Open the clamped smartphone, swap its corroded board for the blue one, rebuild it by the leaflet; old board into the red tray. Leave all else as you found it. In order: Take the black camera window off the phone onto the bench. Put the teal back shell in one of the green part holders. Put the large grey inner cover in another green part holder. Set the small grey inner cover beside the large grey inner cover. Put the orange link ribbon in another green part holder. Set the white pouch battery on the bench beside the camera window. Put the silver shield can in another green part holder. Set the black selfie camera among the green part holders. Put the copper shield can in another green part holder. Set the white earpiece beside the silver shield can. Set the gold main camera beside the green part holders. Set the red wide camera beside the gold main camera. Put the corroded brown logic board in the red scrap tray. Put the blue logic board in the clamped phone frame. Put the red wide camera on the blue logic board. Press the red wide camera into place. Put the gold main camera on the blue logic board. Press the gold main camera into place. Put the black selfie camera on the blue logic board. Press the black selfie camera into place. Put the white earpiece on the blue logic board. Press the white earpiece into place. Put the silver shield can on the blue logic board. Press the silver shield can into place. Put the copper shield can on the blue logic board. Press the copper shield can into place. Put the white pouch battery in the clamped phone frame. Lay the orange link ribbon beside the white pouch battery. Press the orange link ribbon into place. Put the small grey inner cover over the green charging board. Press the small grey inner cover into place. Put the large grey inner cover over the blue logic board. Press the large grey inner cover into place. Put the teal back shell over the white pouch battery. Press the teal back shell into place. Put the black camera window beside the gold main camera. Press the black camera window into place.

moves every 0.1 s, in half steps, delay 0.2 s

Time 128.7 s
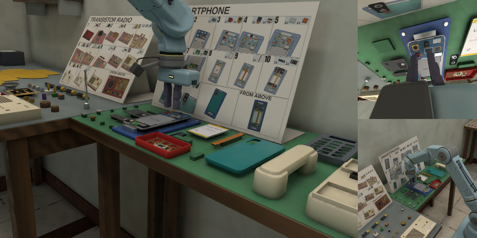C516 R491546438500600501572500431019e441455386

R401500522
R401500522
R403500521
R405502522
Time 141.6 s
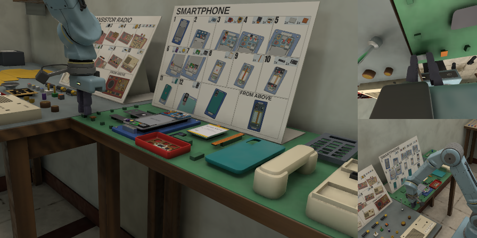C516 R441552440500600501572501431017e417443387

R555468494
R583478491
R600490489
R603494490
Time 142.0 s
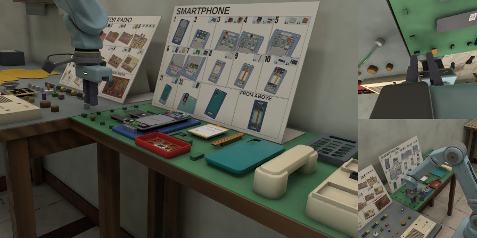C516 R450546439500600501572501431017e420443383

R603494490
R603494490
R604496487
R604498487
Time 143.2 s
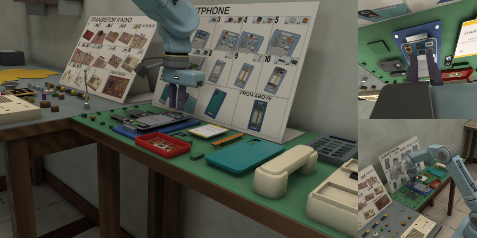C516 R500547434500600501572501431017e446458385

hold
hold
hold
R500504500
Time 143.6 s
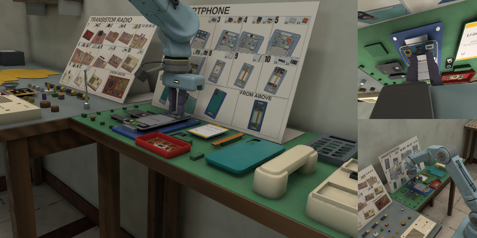C516 R500548434500600501572501431017e446459386

R500506500
hold
hold
hold
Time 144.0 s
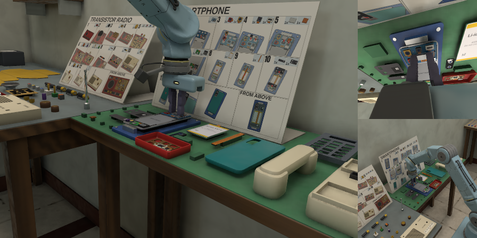C516 R500549434500600501572501431017e446459386

R500500500500500500510
hold
R500500500500500500505
hold
hold
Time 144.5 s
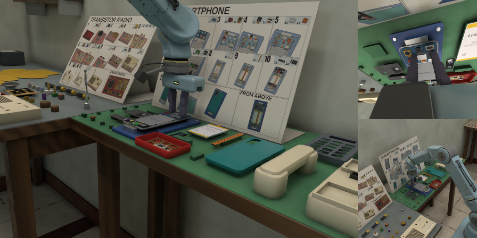C516 R500549434500600501572501431025e446459386

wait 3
R498500501
R498498501
R499494503
R502492499
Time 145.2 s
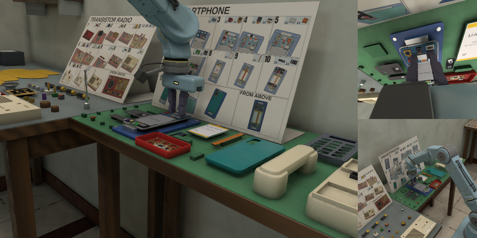C516 R500549434500600501572501431023e446459386

R511494490
R518498482
R513506486
R504510494
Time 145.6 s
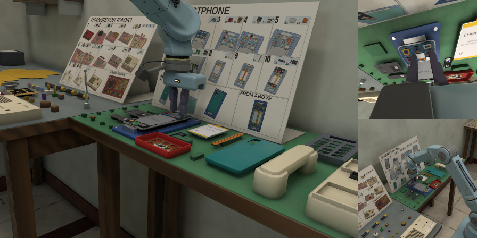C516 R502548432500600501572501431023e447459385

R500512500
R500512500
R500516500
R500520500
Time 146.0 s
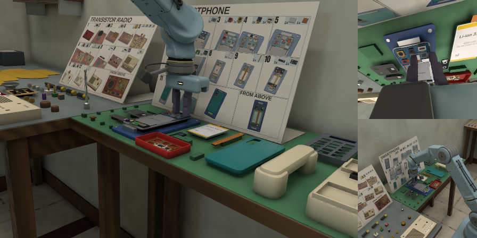C516 R502549432500600501572501431023e447459385

hold
hold
R500506500
R497494499
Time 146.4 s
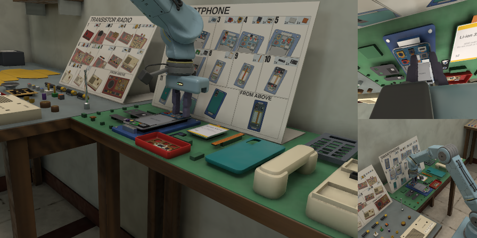C516 R502549432500600501572501431023e447459385

R479484499
R454478501500500500494
R425484503
R403492503
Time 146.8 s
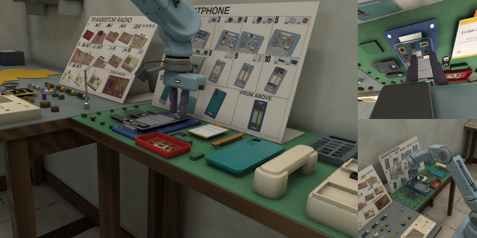C516 R498547432500600501572501431023e444456384

R389496503
R386498502
R386500502
R389502503
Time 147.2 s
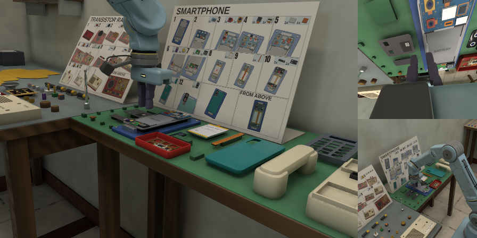C516 R475546432500600501572501431017e431447382

R398508503
R415516501
R445526502
R471528501e504506507
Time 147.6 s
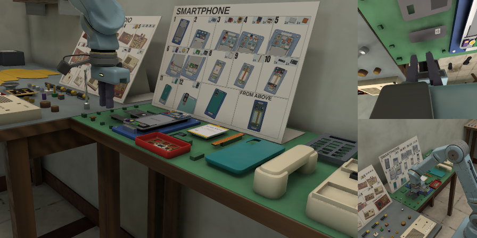C516 R453547432500600501572501430017e420441381

R491520500
hold
hold
hold
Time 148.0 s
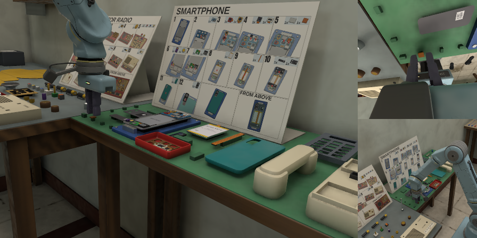C516 R449551432500600501572501431017e420442382

R500506500500498500500
R500510500
R500510500
R500506500
R502504499
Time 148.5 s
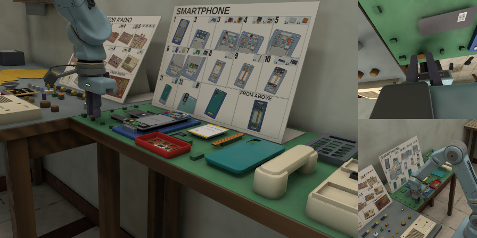C516 R449553432500600501573501431017e421443383

hold
hold
R500500500500500500496
hold
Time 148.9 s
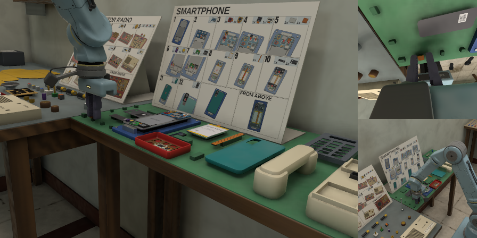C516 R450553432500600501573501431017e421443383

R500500500500500500495
hold
R500500500500500500496
hold
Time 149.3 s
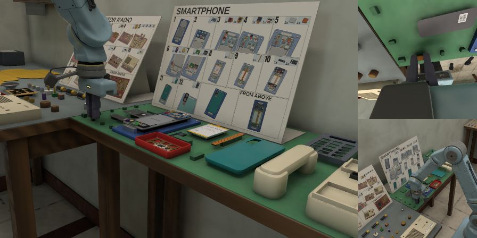C516 R450553432500600501573501431012e421443383

hold
R500492500
R502484499
R509472500
